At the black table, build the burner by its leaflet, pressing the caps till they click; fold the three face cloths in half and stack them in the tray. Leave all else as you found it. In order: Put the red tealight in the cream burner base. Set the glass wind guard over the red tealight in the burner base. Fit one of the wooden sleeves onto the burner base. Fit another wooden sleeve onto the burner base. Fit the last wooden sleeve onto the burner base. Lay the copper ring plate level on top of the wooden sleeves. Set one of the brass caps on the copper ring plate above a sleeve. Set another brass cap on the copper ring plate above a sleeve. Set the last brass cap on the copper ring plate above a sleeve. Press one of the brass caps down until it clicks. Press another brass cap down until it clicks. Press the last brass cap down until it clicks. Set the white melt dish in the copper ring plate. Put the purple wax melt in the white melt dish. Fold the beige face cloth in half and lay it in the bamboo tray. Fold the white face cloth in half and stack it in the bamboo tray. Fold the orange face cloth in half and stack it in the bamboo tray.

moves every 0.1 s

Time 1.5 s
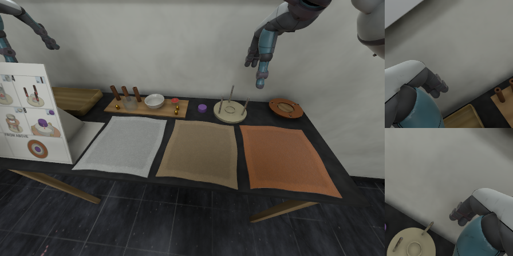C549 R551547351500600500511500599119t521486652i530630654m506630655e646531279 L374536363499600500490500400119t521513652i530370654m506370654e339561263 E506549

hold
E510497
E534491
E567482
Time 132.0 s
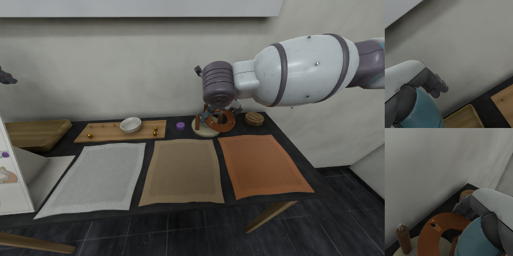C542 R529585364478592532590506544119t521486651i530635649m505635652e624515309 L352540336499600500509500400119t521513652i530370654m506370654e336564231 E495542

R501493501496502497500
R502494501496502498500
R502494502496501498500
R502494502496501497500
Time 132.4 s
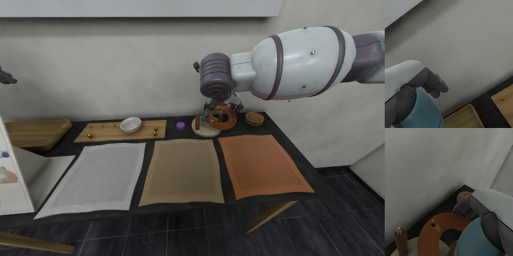C542 R530583365482595527591506542119t521486651i530635649m505635652e622513310 L352540336499600500509500400119t521513652i530370654m506370654e336564231 E495542

R501494502495502497500
R500494502495502498500
R500494503496501498500
R500494503496501497500e493494503
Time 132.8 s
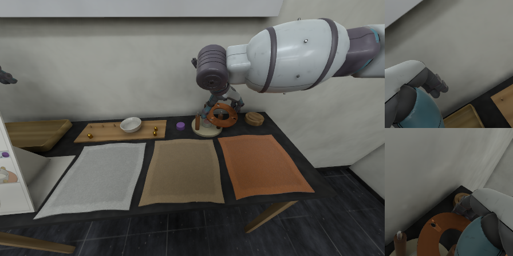C542 R530582365486597521592505539119t521486651i530635649m505635652e620512312 L352540336499600500509500400119t521513652i530370654m506370654e336564231 E495542

R500494503496502497500e493493503
R499494503496502498500e492493503
R500494503496501498500e492495503
R500495503495501497500e491491503
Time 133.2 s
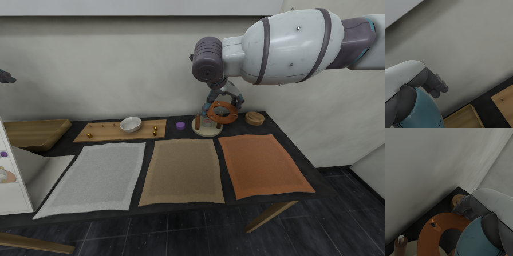C542 R530579367489598515593504537119t521486651i530635649m505635652e616509313 L352540336499600500509500400119t521513652i530370654m506370654e336564231 E495542

R500495503496502497500t498517503i500493502e490486502
R499494503496502497500e489486502
R499495503496501498500e491488501
R498495504497501498500e491490502
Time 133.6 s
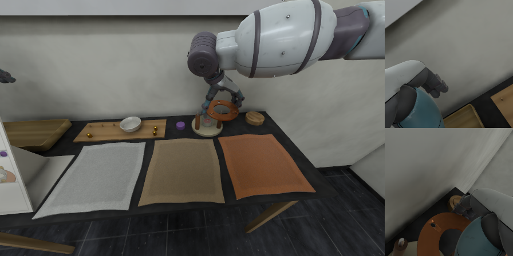C542 R530577368493599509594503534119t521486651i530635649m506635652e612503314 L352539336499600500509500400119t521513652i530370654m506370654e336564231 E495542

R499495504498501498500e493494502
R498497504e493498503
R497497504499500500500e495499502
R496496505
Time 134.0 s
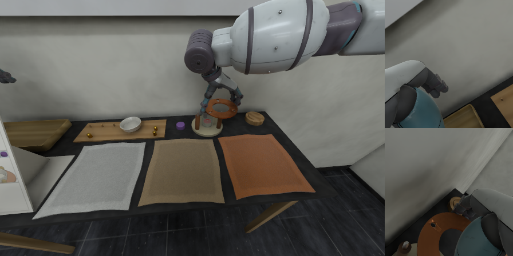C542 R530577369495600507594502533119t521486651i531635648m506635652e609502315 L352540336499600500509500400119t521513652i530370654m506370654e336564231 E495542

R497498504
R497497503
R498498502
hold
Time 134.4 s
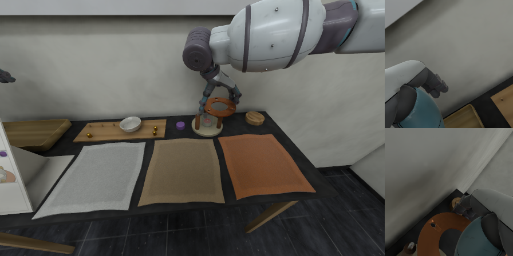C542 R528576371495600507594503533119t521486651i531635648m506635652e608502315 L352539336499600500509500400119t521513652i530370654m506370654e336564231 E495542

hold
Rt500516503i498494502m501487502
hold
hold
R499498500
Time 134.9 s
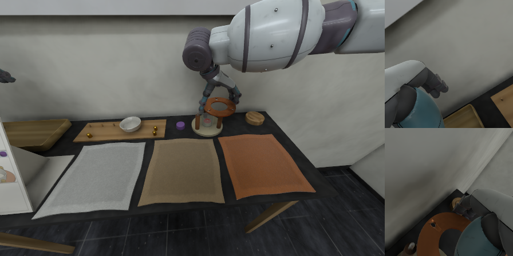C542 R528576371495600507594503533119t522486651i530635648m506635652e608502315 L352539336499600500509500400119t521513652i530370654m506370654e336564231 E495542

R498498500
R496498501499500500500
R495498501
R494498501499500500500
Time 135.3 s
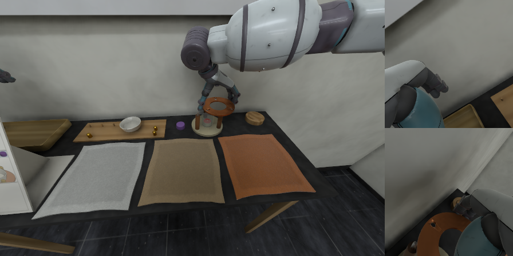C542 R527576372494600506594503533119t522486651i530635648m506635652e606502316 L352539336499600500509500400119t521513652i530370654m506370654e336564231 E495542

R494498501499500500500
R494498500499500500500
R495499500499500500500
R495499500
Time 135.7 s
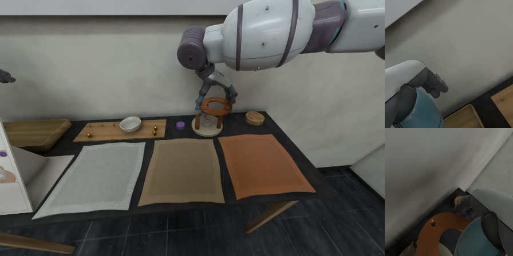C542 R524576372494600505594504533119t522486651i530635648m506635652e604502317 L352539336499600500509500400119t521513652i530370654m506370654e336564231 E495542

R494498500t498516502i500494502m501486502
R494498500
R494499499499500500500
R494499499
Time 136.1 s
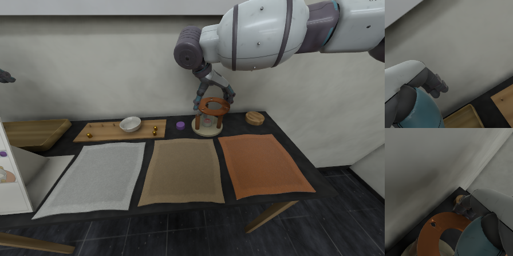C542 R522576372494600504594504533119t522487651i530636648m506635652e602503318 L352539336499600500509500400119t521513652i530370654m506370654e336564231 E495542

R495498499
R495498500e496497501
R495498499e495496501
R494498499e496497501
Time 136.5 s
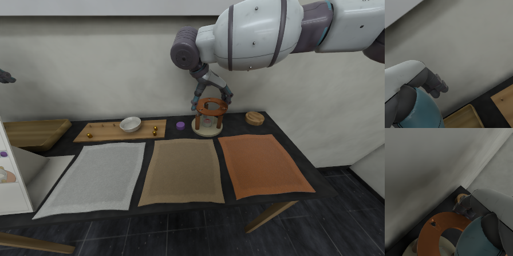C542 R519576372494600504594504533119t522487651i530636648m506636652e600502319 L352540336499600500509500400119t521513652i530370654m506370654e336564231 E495542

R494499499t497513502e495500502
R495499500e496501502
R497499500e498500501
Re498498500
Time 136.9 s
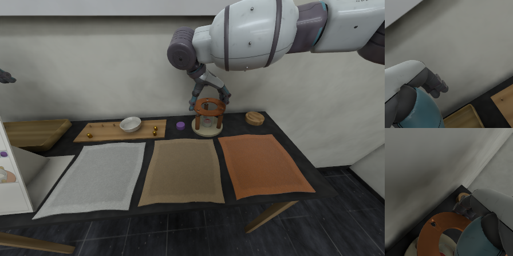C542 R517577372494600504594504533119t522487651i530636648m506635652e598502320 L352540336499600500509500400119t521513652i530370654m506370654e336564231 E495542

hold
R500498499
hold
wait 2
R500499500
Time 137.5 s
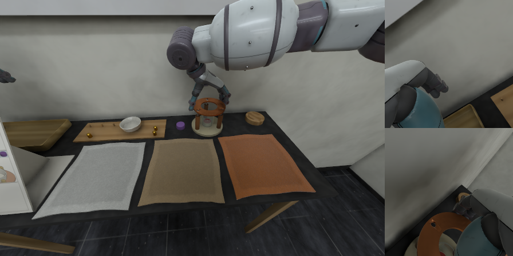C542 R517576372494600504594504533119t521486651i530636648m506635652e598502320 L352539336499600500509500400119t521513652i530370654m506370654e336564231 E495542

R500501500e498494499
R499502499e497490498
R499502499e496490498
R500503499e497492498
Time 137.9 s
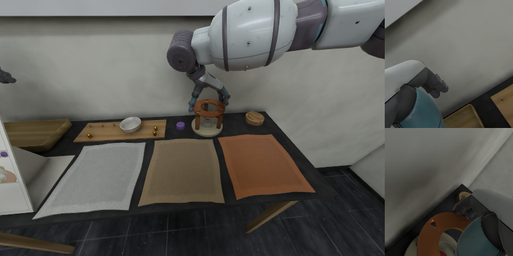C542 R517578372494600504594504533119t521486651i530636648m506635652e597499320 L352540336499600500509500400119t521513652i530370654m506370654e336564231 E495542

R500502500e499496499
R500503500
R500503500
R500503500
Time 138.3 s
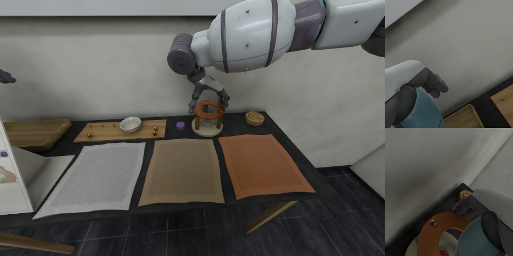C542 R517580372494600504594504533119t521486651i530636648m506635652e596499320 L352540336499600500509500400119t521513652i530370654m506370654e336564231 E495542

R500503500
R500503500
R500503500
R500502500
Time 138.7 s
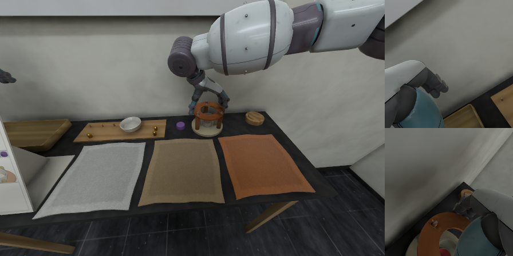C542 R517582372494600504594504533119t521486651i530636648m506635652e596500320 L352540336499600500509500400119t521513652i530370654m506370654e336564231 E495542

hold
hold
R500502500500500500500t499507501i499497501m501493501
Rt499500500i500500501m500500501
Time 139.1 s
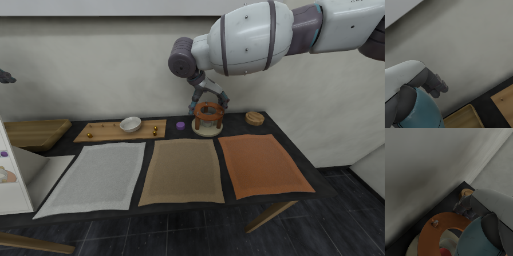C542 R517582372494600504594505533119t521486651i530636648m506636652e596501320 L352540336499600500509500400119t521513652i530370654m506370654e336564231 E495542

Rt500499500i500501500m500501500
Rt500499499i500500499m500500499
Ri500500499m500500499
R500500500t500500499i500501498m500501498
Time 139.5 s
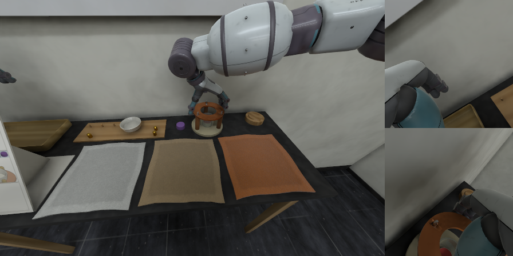C542 R517583372494600504594505533119t521484649i530637647m505637651e596501320 L352540336499600500509500400119t521513652i530370654m506370654e336564231 E495542

Rt500494497i500506496m500505497
Rt500488493i500512492m500511492
Rt504486492i500512492m500510492
Rt501491495i499508495m500505495
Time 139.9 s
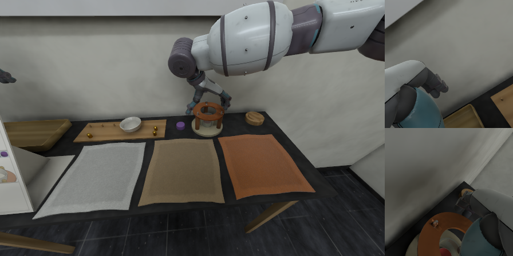C542 R517582372494600504594504533119t523471642i531649639m505647643e596501320 L352540336499600500509500400119t521513652i530370654m506370654e336564231 E495542

Rt499496498i499502499m500501499
Ri500499501
R500497500i500498502
R500491500i500498502
R500486500i500498502e499491497
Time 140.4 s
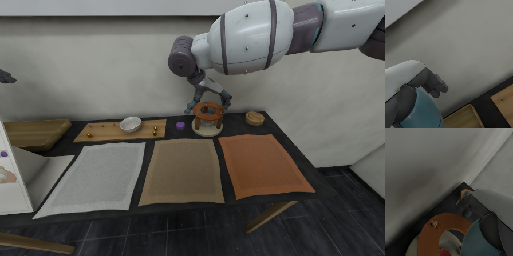C542 R517581372494600504594504533119t521468641i530649640m505648643e596500320 L352540336499600500509500400119t521513652i530370654m506370654e336564231 E495542

R500485500i500498502e501490496
R500485499e501493497
R499486497e501493497
R498487496e500492497
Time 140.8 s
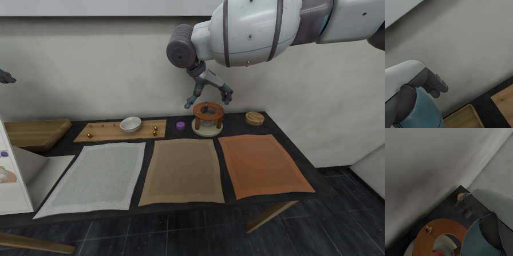C542 R517575371494600504594504533119t521469642i530647642m505648643e597496319 L352540336500600500509500400119t521513652i530370654m506370654e336564231 E495542

R498487495
R498489496
hold
hold
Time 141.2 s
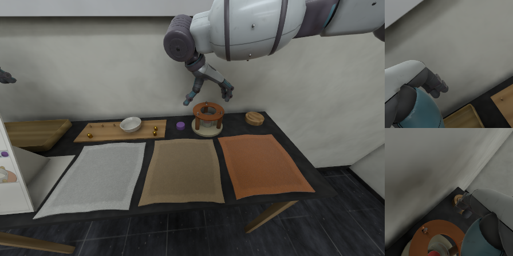C542 R516570370494600504594504533119t521469642i530647642m505648643e597494318 L352540336499600500509500400119t521513652i530370654m506370654e336564231 E495542

hold
hold
R500500499
Rt500502501i500497502m500499501
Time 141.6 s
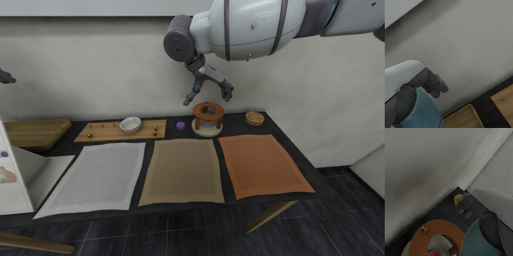C542 R516570370494600504594504533119t521469642i530647642m505648643e597494318 L352540336499600500509500400119t521513652i530370654m506370654e336564231 E495542

Rt501506505i500491507m500495504
Rt499512508i500488509m500490508
Rt500515508i500492506m500491507
Rt501512506i500490505m500489507
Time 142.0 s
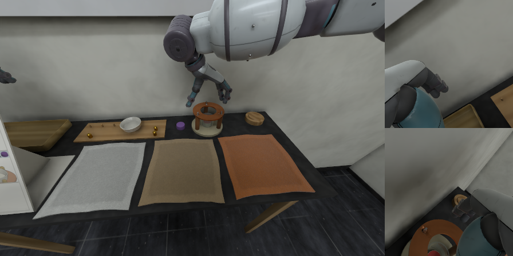C542 R516570370494600504594504533119t521482650i530636651m505638651e597494318 L352540336499600500509500400119t521513652i530370654m506370654e336564231 E495542

Rm500491504
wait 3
Rt499500500
hold
hold
Ri500497501m500499500
